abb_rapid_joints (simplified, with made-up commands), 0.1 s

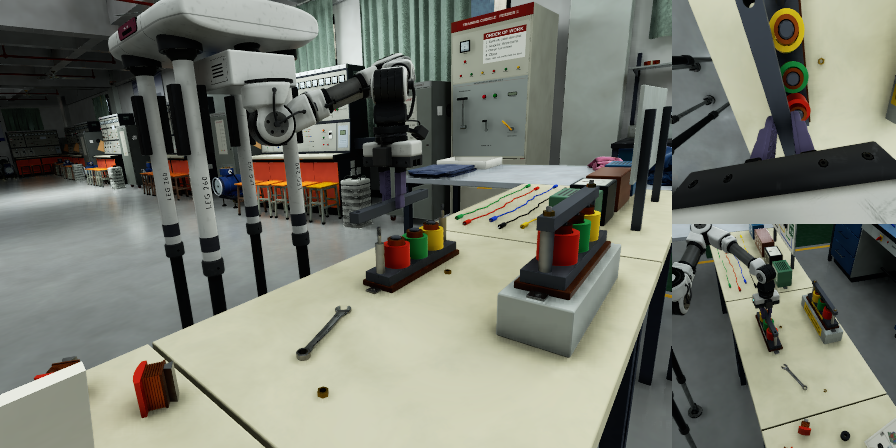R joints -68 109 90 129 75 78 26, 611 15 155, 0 0 -100, 100 8 0, 21. Torso joints 628. Base. Camera 1083 -609 312, -70 67 -25, 71 70 -7
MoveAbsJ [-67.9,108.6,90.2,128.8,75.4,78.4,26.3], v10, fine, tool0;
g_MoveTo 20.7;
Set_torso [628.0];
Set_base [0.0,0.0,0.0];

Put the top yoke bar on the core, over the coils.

MoveAbsJ [-70.9,107.7,90.0,125.1,75.5,79.9,35.5], v300, fine, tool0;
g_MoveTo 0.7;
Set_base [-0.1,0.0,0.0];
